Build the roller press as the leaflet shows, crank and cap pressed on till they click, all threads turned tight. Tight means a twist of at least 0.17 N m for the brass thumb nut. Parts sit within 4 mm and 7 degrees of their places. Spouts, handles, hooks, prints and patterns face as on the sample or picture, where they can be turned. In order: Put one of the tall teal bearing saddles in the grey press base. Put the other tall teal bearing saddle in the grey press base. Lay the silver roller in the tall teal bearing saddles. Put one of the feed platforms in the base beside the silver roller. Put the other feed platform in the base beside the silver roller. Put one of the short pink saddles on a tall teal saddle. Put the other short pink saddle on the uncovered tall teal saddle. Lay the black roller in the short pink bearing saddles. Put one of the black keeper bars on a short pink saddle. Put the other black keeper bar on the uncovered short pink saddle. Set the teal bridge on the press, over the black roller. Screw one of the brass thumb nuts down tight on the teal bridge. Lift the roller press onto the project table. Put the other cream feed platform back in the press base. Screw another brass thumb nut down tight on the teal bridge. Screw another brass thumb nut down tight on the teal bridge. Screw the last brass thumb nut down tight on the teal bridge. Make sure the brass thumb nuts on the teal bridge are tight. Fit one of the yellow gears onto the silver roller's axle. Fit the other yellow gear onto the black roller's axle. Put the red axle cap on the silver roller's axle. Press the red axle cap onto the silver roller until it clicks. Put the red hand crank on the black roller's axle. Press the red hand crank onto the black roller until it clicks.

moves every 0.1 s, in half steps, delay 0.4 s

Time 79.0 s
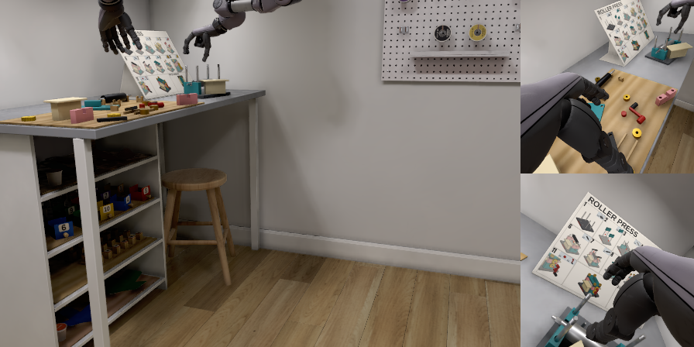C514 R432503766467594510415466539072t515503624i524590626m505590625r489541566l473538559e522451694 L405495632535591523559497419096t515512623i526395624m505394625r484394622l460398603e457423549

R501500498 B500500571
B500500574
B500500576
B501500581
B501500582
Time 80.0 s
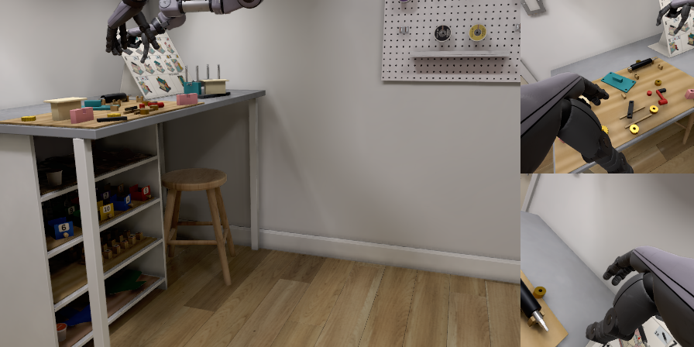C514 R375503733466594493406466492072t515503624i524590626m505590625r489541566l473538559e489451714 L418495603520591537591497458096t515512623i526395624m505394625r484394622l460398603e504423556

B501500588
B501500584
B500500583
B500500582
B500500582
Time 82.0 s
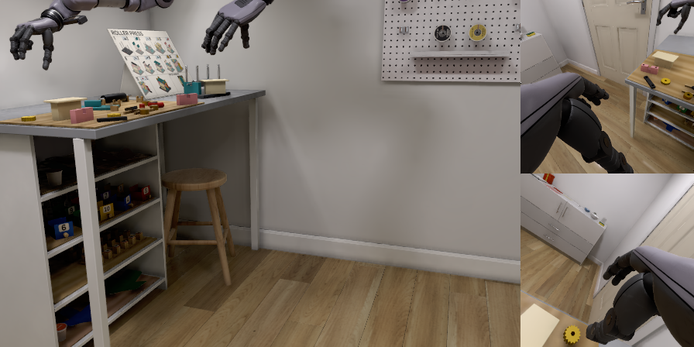C514 R345503602491594467464466413072t515503624i524590626m505590625r489541566l473538559e413451695 L480495580476591535579497561096t515512623i526395624m505394625r484394622l460398603e560423635

hold
hold
hold
R500500500
hold
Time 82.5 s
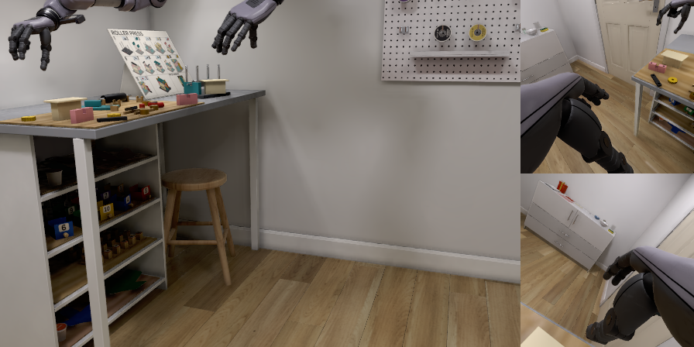C514 R348503592494594466471466411072t515503624i524590626m505590625r489541566l473538559e409451690 L485495581474591533574497567096t515512623i526395624m505394625r484394622l460398603e561423642

hold
R504500504502488501500
R509504509504472502500
R513512515506456505500
R517520520508444506500
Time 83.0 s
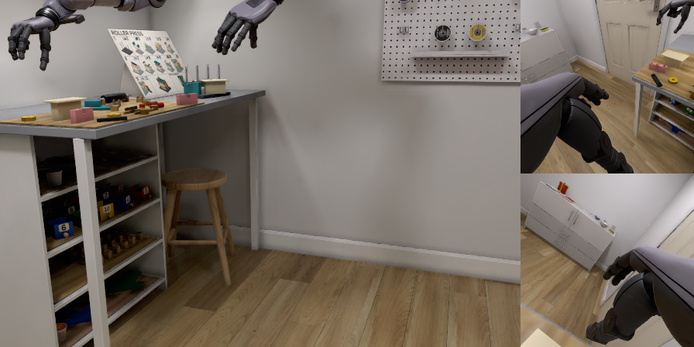C514 R348503592494594466471465411072t515503624i524590626m505590625r489541566l473538559e409451690 L485495581474591533574497568096t515512623i526395624m505394625r484394622l460398603e561423642

R521524521511438505500
R521524521511436505500
R522524520509438504500
R522526520509436504500
R520524519511438505500
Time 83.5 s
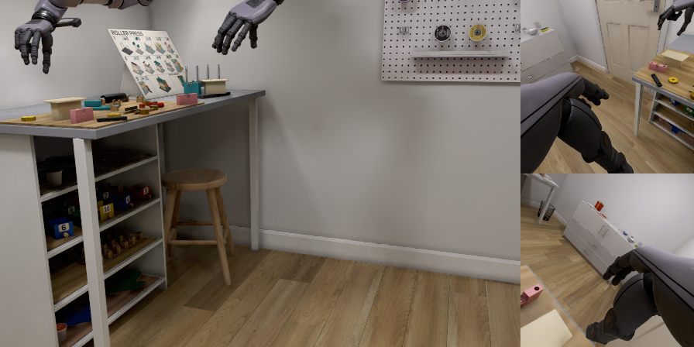C514 R352507596501595470506470405072t515503624i524590626m505590625r489541566l473538559e399449693 L485495581474591533574497568096t515512623i526395624m505394625r484394622l460398603e561423642

R522524520511438505500
R520522519509442504500
R519522516510448503500
R516520512509456504500
R513518509507466504500
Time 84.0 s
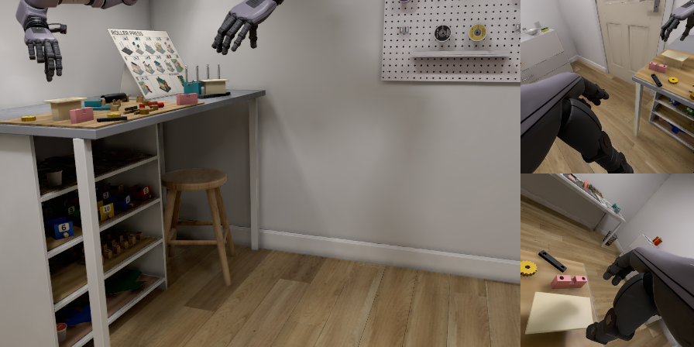C514 R358514602509598482559480421072t515503624i524590626m505590625r489541566l473538559e389449685 L485495581474591533574497568096t515512623i526395624m505394625r484394622l460398603e561423642

R510514507505476503500
R504510504504484502500
R503506504503492499500
hold
R501500498500500500500
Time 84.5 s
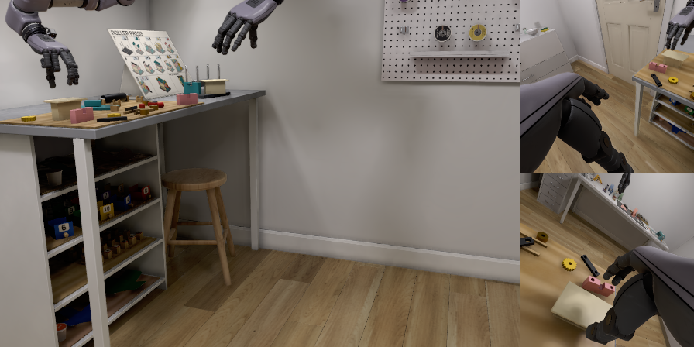C514 R362519606511599493586487450072t515503624i524590626m505590625r489541566l473538559e389451673 L485495581474591533574497568096t515512623i526395624m505394625r484394622l460398603e561423642

hold
R500502500
R500516500
R500532500
R501538498
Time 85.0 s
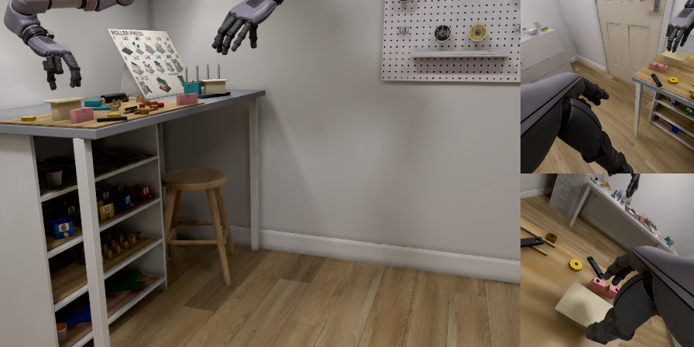C514 R363520606511599494588488455072t515503624i524590626m505590625r489541566l473538559e389451669 L485495581474591533574497568096t515512623i526395624m505394625r484394622l460398603e561423642

R498538499499500502500t500502500m500498500
R498528499t500506500i500497500m500495500
R500518500m500495500
R500510500t500505500i500497500m500495500
Rt500505500i500497500m500495500
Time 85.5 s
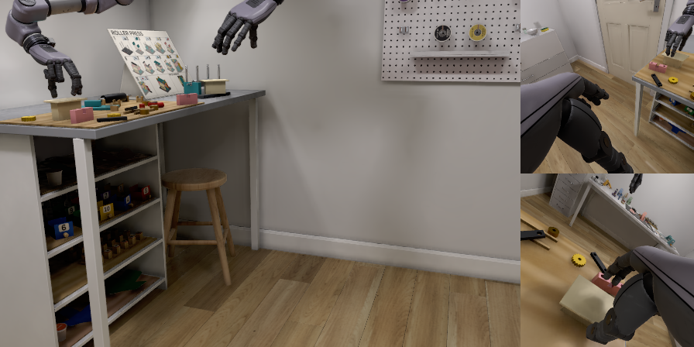C514 R363526606511599494588488454072t515503624i524590626m505590625r489541566l473538559e389451666 L485495581474591533574497568096t515512623i526395624m505394625r484394622l460398603e561423642

Rt500505500i500497500m500495500
Rt500504500i500496500m500495500
Rt500499500m500500499
Ri500496500
Ri500496500m500501500
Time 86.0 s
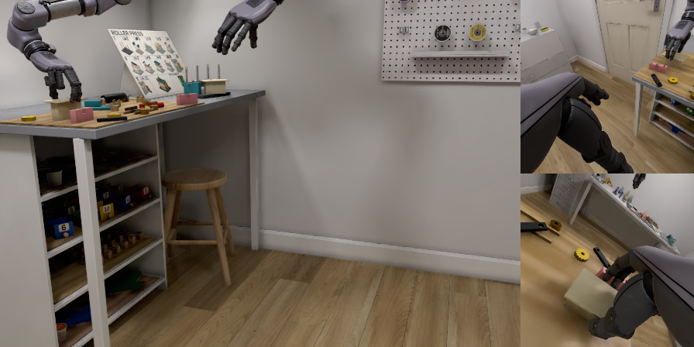C514 R362530606511599494588488454058t515511624i524586626m505583625r489541566l473538559e389451664 L485495581474591533574497568096t515512623i526395624m505394625r484394622l460398603e561423642

Ri500496499
Rt500507500i500499500m500497500
Rt501515499i500497500m500494499r500500497l500500498
Rt501520498i500493500m500492499
Rt501517498i499491499r500500497l500500498
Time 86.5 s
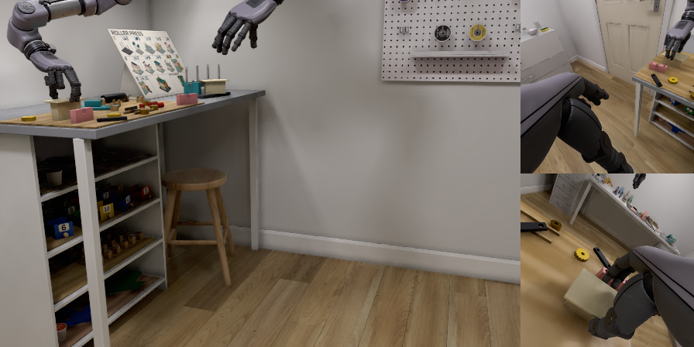C514 R363530606510599494588488454057t515510624i524581626m505583625r489541566l473538559e389451664 L485495581474591533574497568096t515512623i526395624m505394625r484394622l460398603e561423642

R498498499t501517498i499489499m500490498r500500497l500500498
Rl500500498
Rm500490498r500500497l500500498
R500500500
R500490500r500501497l500501498
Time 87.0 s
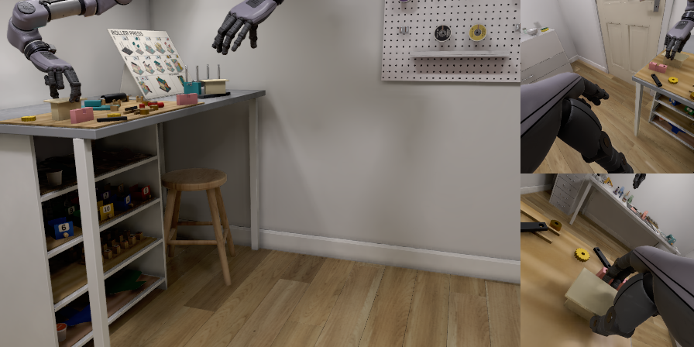C514 R362530606510599494588488454052t515514624i524581626m505581625r489541562l473538557e389451664 L485495581474591533574497568096t515512623i526395624m505394625r484394622l460398603e561423642

R499472502
R497452519500496500500
R497442547500486500500r500501499l500501498
R495436569500478500500
R494434575501474498500
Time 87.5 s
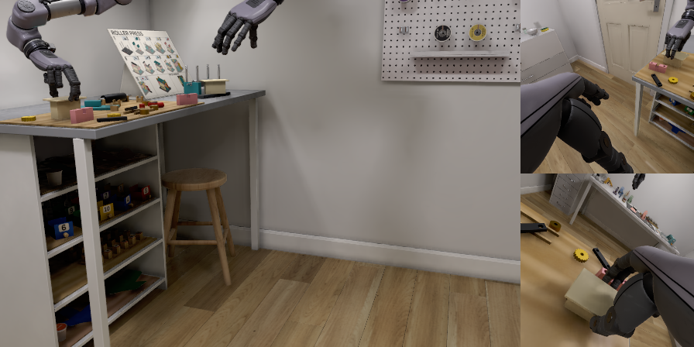C514 R362528606510599494588488455052t515514624i524581626m505581625r488541558l473539554e389451664 L485495581474591533574497568096t515512623i526395624m505394625r484394622l460398603e561423642

R492436574501474498500
R491438576501474498500
R493442572501476498500
R494446566501478498500
R495454555501482498500
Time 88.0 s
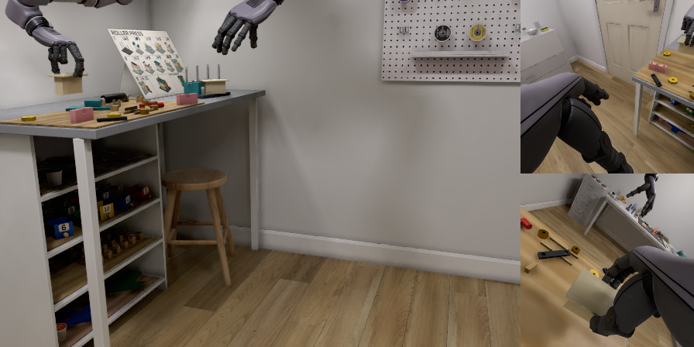C514 R361512621511599496595488470052t515514624i524580626m505580625r488542556l472540551e386449680 L485495581473591533574497568096t515512623i526395624m505394625r484394622l460398603e561423642

R495464547501486498500
R498476537500488500500
R498490526500490500500
R499498515
R498500508501498498500
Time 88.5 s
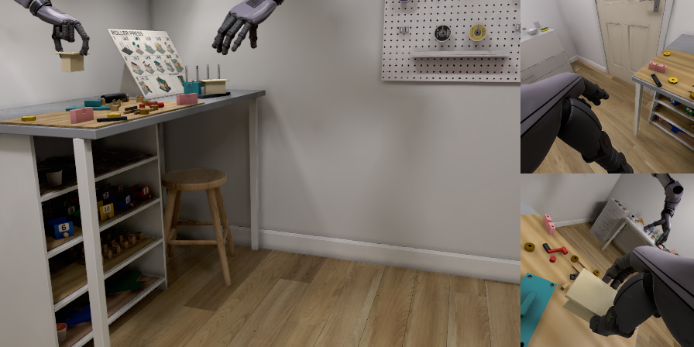C514 R359498638512599498599488489051t515514624i523580626m505580625r488542556l472540551e377438699 L485495581473591533574497568096t515512623i526395624m505394625r484394622l460398603e561423642

hold
Rt501515497i499489498m500490498r500501499l500501499
hold
B498499498
B492497493
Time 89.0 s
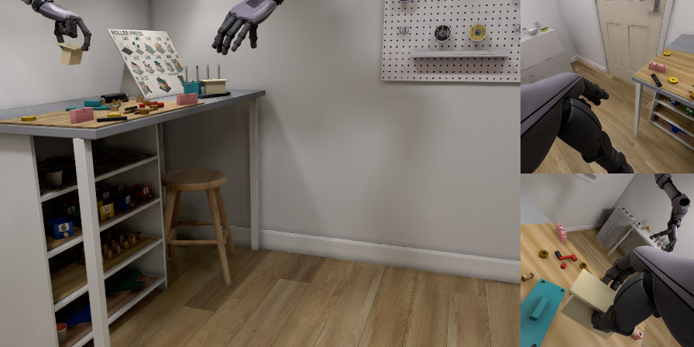C514 R359496644512599499599488495043t515519624i523577626m505577625r488542556l472540551e373433705 L484495581474591533574497568096t515512623i526395624m505394625r484394622l460398603e561423642

B482495486
B472492479
B464489472
B456486466
B449485461
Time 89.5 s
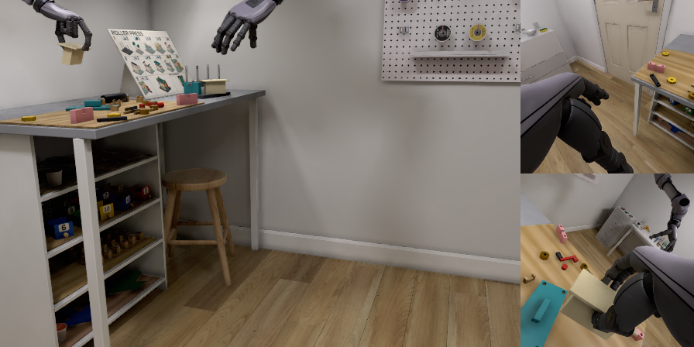C514 R359496647512599499599488494042t515519624i523577625m505577625r488543556l472541551e374434707 L484495583474591533575497567096t515512623i526395624m505394625r484394622l460398603e561423643

B443484456
B438483451
B435482449
B433481448
B434481449
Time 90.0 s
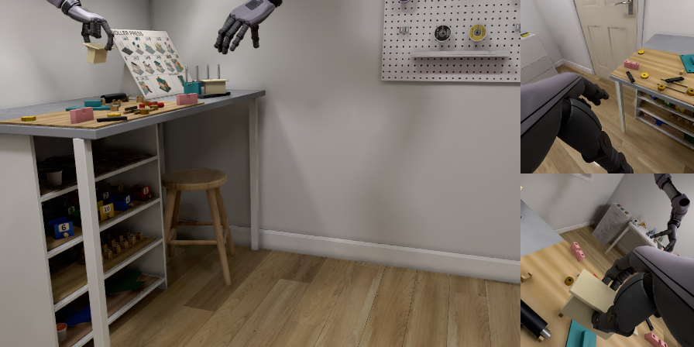C514 R369496682512599498598488482042t515519624i523577625m505577625r488543556l472541551e389434736 L485495603478591536582497557096t515512623i526395624m505394625r484394622l460398603e568423652

B435482449
B436483450
B439483453
B444484457
R498498499 B451486462
